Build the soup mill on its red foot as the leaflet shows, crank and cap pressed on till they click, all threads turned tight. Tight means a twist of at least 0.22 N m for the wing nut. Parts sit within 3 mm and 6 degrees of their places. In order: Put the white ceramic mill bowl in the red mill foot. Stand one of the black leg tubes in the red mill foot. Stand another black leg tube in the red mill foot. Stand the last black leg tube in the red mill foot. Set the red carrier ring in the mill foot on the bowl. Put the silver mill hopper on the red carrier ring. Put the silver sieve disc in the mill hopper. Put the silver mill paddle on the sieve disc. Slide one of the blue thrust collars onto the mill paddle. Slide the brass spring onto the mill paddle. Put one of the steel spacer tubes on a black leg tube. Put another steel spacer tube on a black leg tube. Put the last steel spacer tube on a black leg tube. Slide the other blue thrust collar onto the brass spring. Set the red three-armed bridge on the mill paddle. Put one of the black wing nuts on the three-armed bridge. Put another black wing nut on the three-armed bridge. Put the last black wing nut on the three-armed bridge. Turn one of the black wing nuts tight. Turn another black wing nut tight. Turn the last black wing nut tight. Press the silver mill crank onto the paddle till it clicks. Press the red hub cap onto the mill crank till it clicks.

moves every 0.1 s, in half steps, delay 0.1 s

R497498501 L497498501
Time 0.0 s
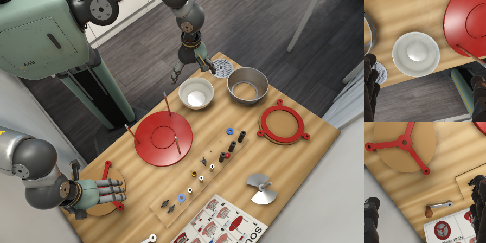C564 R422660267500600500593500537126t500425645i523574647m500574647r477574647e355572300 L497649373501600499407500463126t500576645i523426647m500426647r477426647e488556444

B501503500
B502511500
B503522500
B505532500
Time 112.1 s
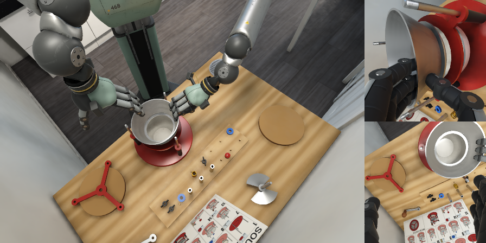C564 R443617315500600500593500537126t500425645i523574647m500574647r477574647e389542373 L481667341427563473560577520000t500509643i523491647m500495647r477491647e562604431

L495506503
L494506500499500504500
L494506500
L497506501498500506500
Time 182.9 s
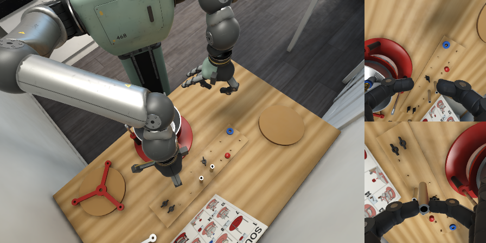C564 R476656293500600501463499593009t500484629i523583644m500511631r477578645e407565319 L515641348500600498593500463027t500523629i523398629m500478630r477398629e561552406

R426470569e420462506
R426472569e426460514
R426470569504500501500e426468514
R428472569e427480512
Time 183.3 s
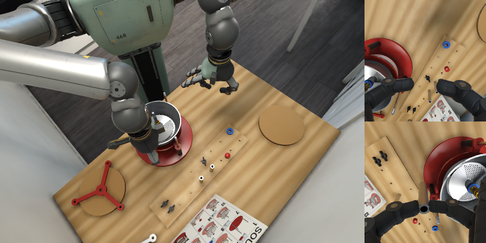C564 R459650307499600502463498593009t500484629i523583644m500511631r477578645e389557321 L515641348500600498593500463027t500523629i523398629m500478630r477398629e561552406

R430472570e428484515
R430472568e431484520
R428472567503500503500e433472533
R434472563e439474535
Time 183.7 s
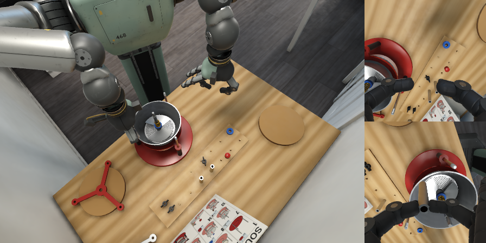C564 R444644321499600502463497593009t500484629i523583644m500511631r477578645e372552326 L515641348500600498593500463027t500523629i523398629m500478630r477398629e561552406

R448476553e450486526
R463484537e464496516
R481492519e483498507
hold
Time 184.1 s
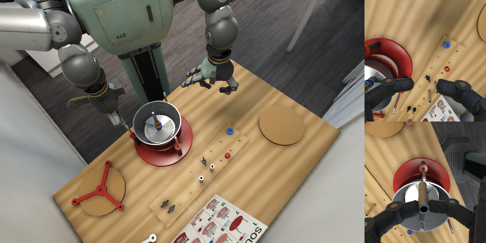C564 R435641330498600503463497593009t500484629i523583644m500511631r477578645e363550331 L515641348500600498593499463027t500523629i523398629m500478630r477398629e561552406

R499498502502500501500
hold
hold
R499502502
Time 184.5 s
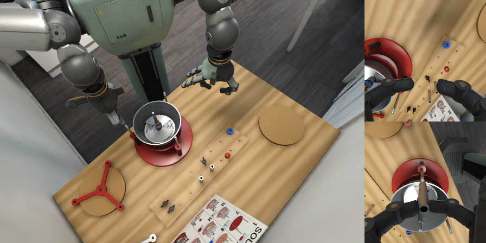C564 R435641330498600504463496593009t500484629i523583644m500511631r477578645e363550331 L515641348500600498593499463027t500523629i523398629m500478630r477398629e561552406

R501508503
R501510503502500501500
R501510503
R499510502
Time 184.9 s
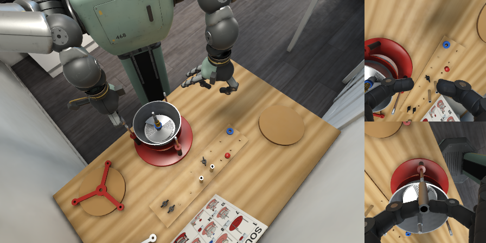C564 R436643330498600505463495593009t500484629i523583644m500511631r477578645e364551330 L515641348500600498593499463027t500523629i523398629m500478630r477398629e561552406

R499510502
R499510502
R499510504
R497510503
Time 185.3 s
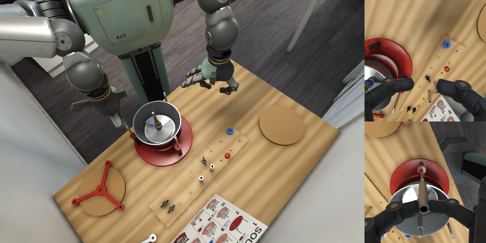C564 R436645330498600505463495593009t500484629i523583644m500511631r477578645e364552329 L515641348500600498593499463027t500523629i523398629m500478630r477398629e561552406

R497510501
R499510502
R499510502t500505498m500490494r500499500
R499510502
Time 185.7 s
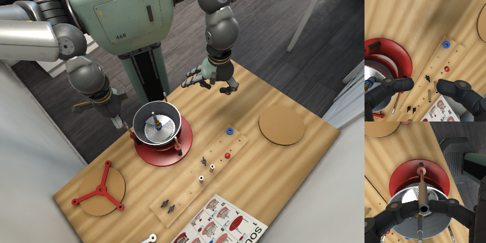C564 R436648330498600505463495593009t500484629i523583644m500511631r477578645e365553328 L515641348500600498593499463027t500523629i523398629m500478630r477398629e561552406

R499508502
R499504504
hold
hold
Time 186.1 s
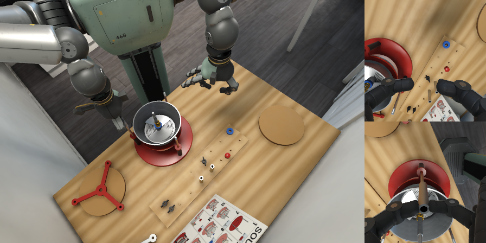C564 R435649330498600505463495593009t500484629i523583644m500511630r477577645e365554327 L515641348500600498593499463027t500523629i523398629m500478630r477398629e561552406

R499498502
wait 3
R501500503
hold
R499498502
hold
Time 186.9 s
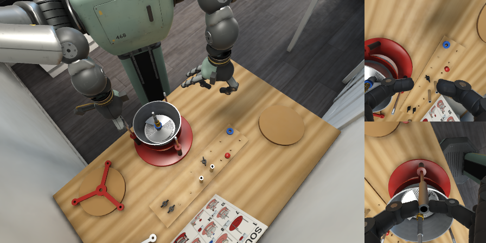C564 R436650330498600505463495593009t500484629i523583644m500511630r477577645e366554327 L515641348500600498593499463027t500523629i523398629m500478630r477398629e561552406

hold
R499518502
R499538502
R497550501e518520483
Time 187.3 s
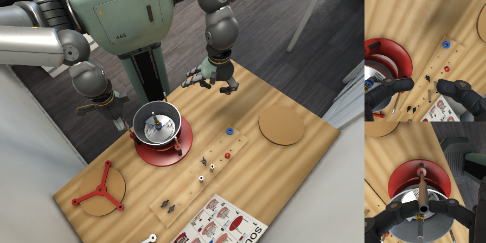C564 R436652330498600505463495593009t500484629i523583644m500510630r477577645e366555326 L515641348500600498593499463027t500523629i523398629m500478630r477398629e561552406

R497554501
R499554502
R497554503497500501500
R497546501
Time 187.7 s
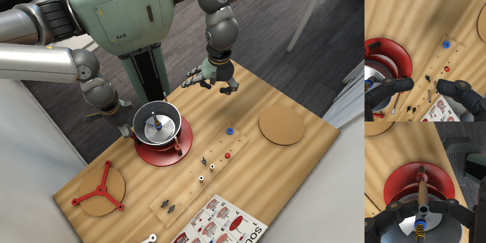C564 R435666330497600504463495593009t500484629i523583644m500510630r477577645e370562321 L515641348500600498593499463027t500523629i523398629m500478630r477398629e561552406

R499536502
R499520502
hold
hold
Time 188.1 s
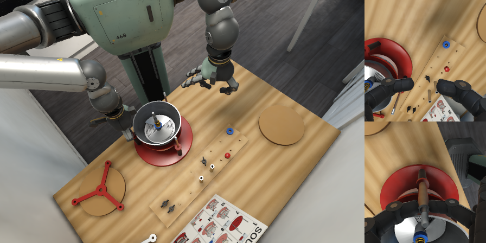C564 R435671330497600504463495593009t500484629i523583644m500510630r477577645e372565319 L515641348500600498593499463027t500523629i523398629m500478630r477398629e561552406

hold
Rt500503499i500503498m500495498 L498508480500498500500
Rt500501500i500501500m500499500 L496520455
Rt500499500m500501500 L493530435502498501500
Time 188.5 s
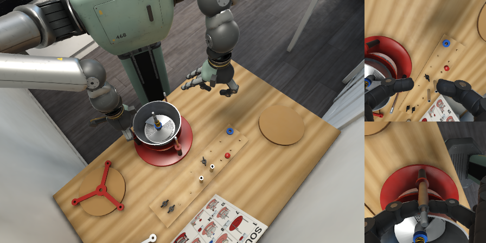C564 R436671330497600504463495593009t500484629i523583644m500511631r477577645e372565319 L515643345500600498593500464027t500523629i523398629m500478630r477398629e560553405

L493536422
Rt500499499m500500499 L493540416500496500500e461518431
Rt500498499m500501499r500502499 L494540414498496499500
Rt500495499i500504497m500506499r500506497 L493538416
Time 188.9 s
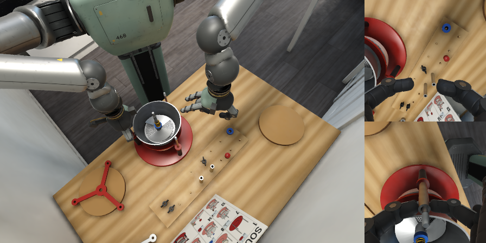C564 R435671329497600504463495593013t500482629i523584643m500513631r477577645e372565319 L513652325500600500594500466027t500523629i523398629m500478630r477398629e551557387

Rt500492500i500511493m500511499r500513493 L492540418498498499500
Rt500494500i500514490m500509500r500514492 L493550422
R499494502t500497500m500505500r500513492 L495562431498496499500
R499472502i500509493r500511492 L497572444
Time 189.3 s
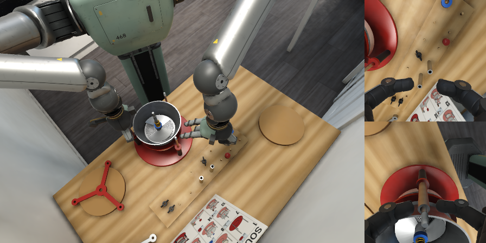C564 R435671329497600504463495593028t500476629i523596635m500522630r477592637e372564319 L512664308500600500595500468027t500523629i523398629m500478630r477398629e542566373

R501450504i500506495m500500501r500509493e488470519 L496576455e468552454
R501442504i500504496r500507495e487466521 L496574459e467552458
R501446504e488474519 L499570464497498501500e470554461
R501468504i500502498r500502498 L500560481
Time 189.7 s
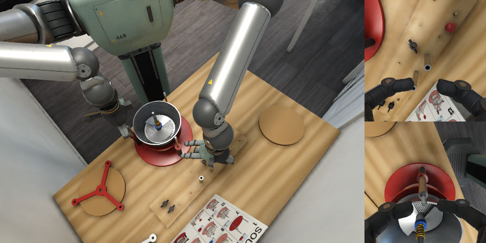C564 R435661330497600504463496593029t500476628i523601631m500522631r477601630e369559322 L511678299500600500595500469027t500523629i523398629m500478630r477398629e536575365

R501488503i500502498 L499546496
Rr500501499 L501524503
Ri500504496r500502498 L501506503
Ri500504496 L501498504500500500500
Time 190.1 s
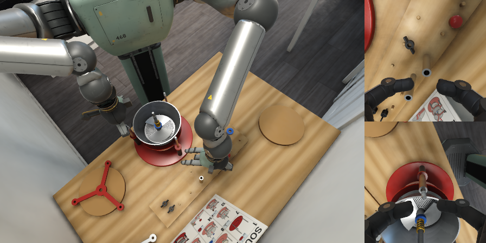C564 R436658329497600504463495593029t500476629i523599633m500522631r477600632e368557324 L512687297499600499595501470027t500523629i523398629m500478630r477398629e535582362

Rr500504496
Rr500504496 L499500502
L499510502
L501520504e500522494
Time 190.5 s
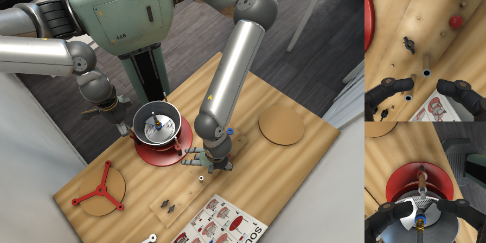C564 R435658330497600504463495593029t500476629i523599633m500522631r477600632e368557324 L511688297499600500595501469027t500523629i523398629m500478630r477398629e535582362

L501524504e502530492
L501524503e501532492
L501524503
L501522504
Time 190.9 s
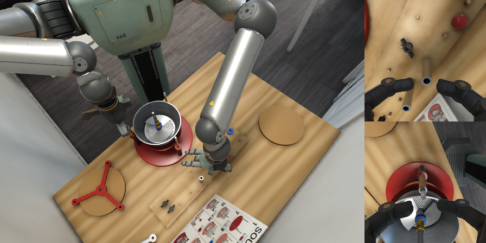C564 R435659330497600504463495593029t500476629i523599633m500522631r477600632e368557324 L512693297499600500595501470027t500523629i523398629m500478630r477398629e536588361

L501512503499502497500
hold
L499498504500500500500
Lt500498500m500501501
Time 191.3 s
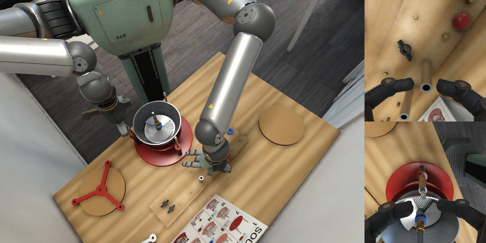C564 R435658330497600504463495593029t500476629i523599633m500522631r477600632e368557324 L512695297500600499595500469027t500523629i523398629m500478630r477398629e535589360

Lt500495500m500505501
Lm500505500
Lt500496500m500505500
Lt500497500m500505500
Lt500497500m500505500
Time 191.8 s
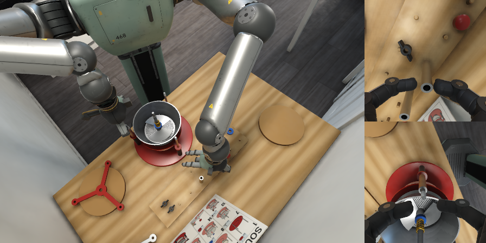C564 R435658330497600504463495593029t500476629i523599633m500522631r477600632e368557324 L512695297500600500595500469019t500519629i523398629m500483631r477398629e535589360

Lt500497500m500505500
Lt500496500m500505500
Lt500499500
Lt500499498i500501501m500503498r500501501
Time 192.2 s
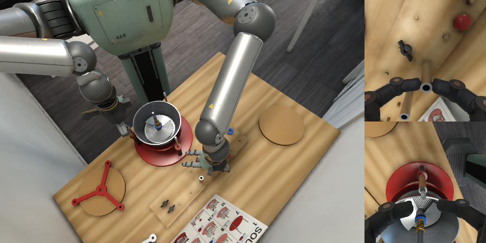C564 R435658330497600504463495593029t500476629i523599633m500522631r477600632e368557324 L512695297500600500595500469011t500517630i523398629m500488631r477398629e535589360

Lt500497497i500505504m500506496r500506505
Lt500495496i500506505m500509494
L499496502i500506505m500508495r500506505
L499484502t500494497i500506505m500509495r500506505
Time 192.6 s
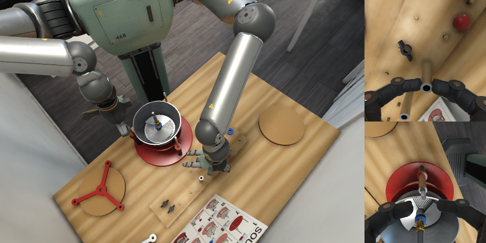C564 R435658329497600504463495593029t500476629i523599633m500522631r477600632e368557324 L512695297500600500595500469009t500516628i523402633m500489630r477403633e535589360

L501472503i500507505m500509496r500507505
L501468503i500507505r500507505
L501470503i500507504r500506504
L499482504i500507504r500506504
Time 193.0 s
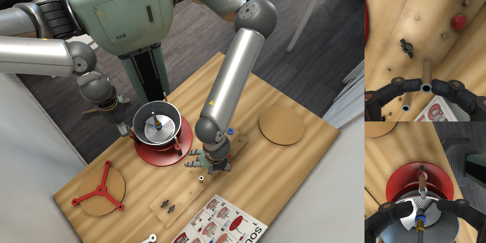C564 R435658330497600504463495593029t500476629i523599633m500522631r477600632e368557324 L512690297500600499595500469009t500516628i523410639m500489630r477410639e536585362

Li500507504m500509495
Li500507504
hold
hold
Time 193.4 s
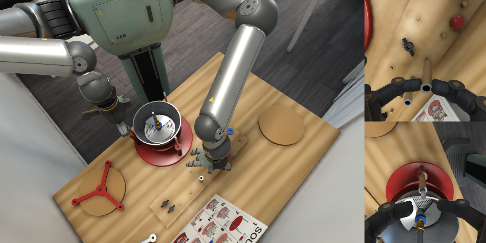C564 R435658330497600504463495593029t500476629i523599633m500522631r477600632e368557324 L512689297500600500595500469009t500516628i523417643m500489630r477415642e536585362

hold
L501498503t500495498i500502501
L503498503
hold
hold
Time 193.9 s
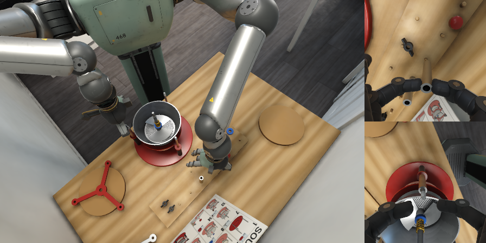C564 R435658330497600504463495593029t500476629i523599633m500522631r477600632e368557324 L512689297500600500595500469009t500516629i523421645m500489630r477415642e536585362

hold
L501472504
L497446501500498500500
L480432491500490500500
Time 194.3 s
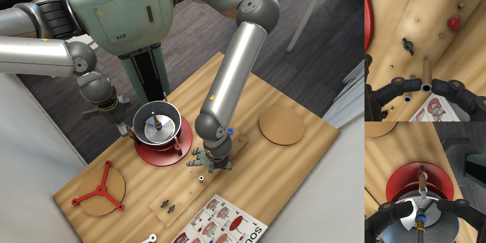C564 R435659329497600504463495593029t500476629i523599633m500522631r477600632e368557324 L512685297500600499595500469009t500516629i523421645m500489630r477415642e536584362

L462432482500482500500
L446444472499474502500
L438458472499468502500
L440462479502466501500
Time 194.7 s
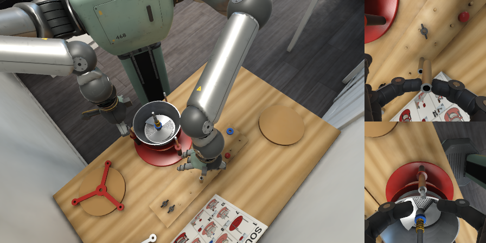C564 R435658330497600504463495593029t500476629i523599633m500522631r477600632e368557324 L501671291499600499599501488009t500516629i523421645m500489630r477415642e527578360

L443458486500466500500
L447454494499466502500e454482494
L452454499499466502500e456472499
L457452510499466502500e470470503
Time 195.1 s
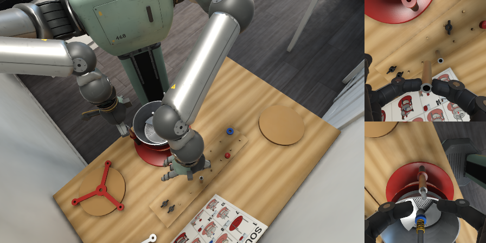C564 R435659329497600504463495593029t500476629i523599633m500522631r477600632e368557324 L490663289498600499599502511009t500516629i523421645m500489630r477415642e520576358

L464454522499466502500e486466510
L472454535499466502500e502458520
L479454546499464502500e516460522
L486454558499464502500e531464527
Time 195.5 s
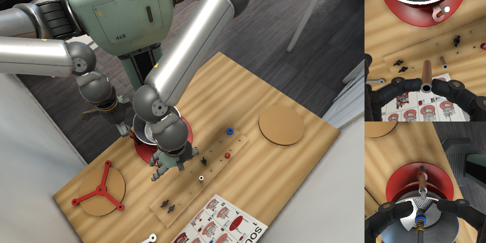C564 R435658329497600504463495593029t500476629i523599633m500522631r477600632e368557324 L482652295497600498592503539009t500516629i523421645m500489630r477415642e518565362

L491456568499466502500e537458535
L495456574499466502500e538456539
L497458575500468500500e533458540
L498466560500476500500e526470531
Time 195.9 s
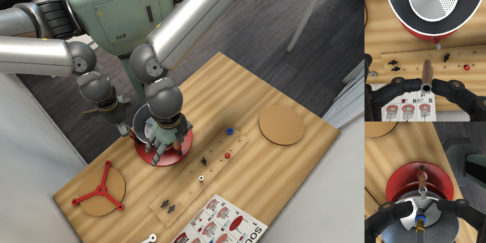C564 R435658330497600504463495593029t500476629i523599633m500522631r477600632e368557324 L480644308497600497581504559009t500516629i523421645m500489630r477415642e525558369

L499476544501482503500e519484521
L499488523501490503500
L499496508
hold
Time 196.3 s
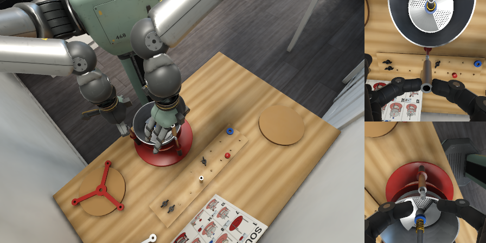C564 R435658330497600504463495593029t500476629i523599633m500522631r477600632e368557324 L480640315496600496574505567009t500516629i523421645m500489630r477415642e530553375

hold
hold
L501502503
L501508503501500498500
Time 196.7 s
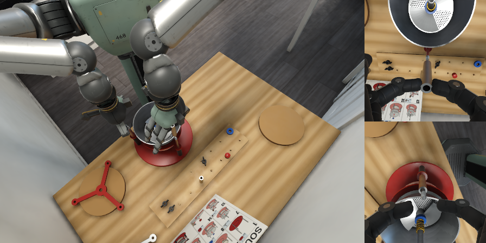C564 R435658330497600504463495593029t500476629i523599633m500522631r477600632e368557324 L480640315496600496574505567009t500516629i523421645m500489630r477415642e530553375

L499510502
L499510502
L501510503
L501510503
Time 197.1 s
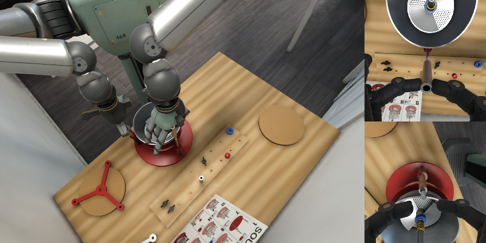C564 R435658329497600504463495593029t500476629i523599633m500522631r477600632e368557324 L480642315497600497574504567009t500516629i523421645m500489630r477415642e529554373

L501510503
L501508503
L501508504
L501510504
